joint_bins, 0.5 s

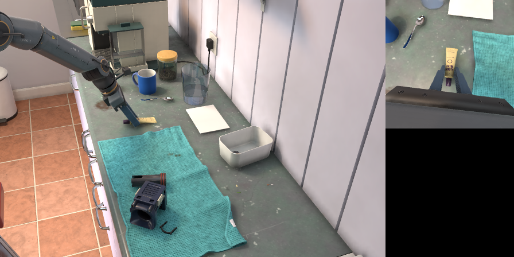R joints -35 22 111 -32 28 62, 623 308 19, 46 2 -89, -2 -100 -4, 30. Torso joints 565. Camera 373 -1048 943, 28 77 -58, 94 -33 1

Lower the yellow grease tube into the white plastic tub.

129 121 124 138 137 116 37 128
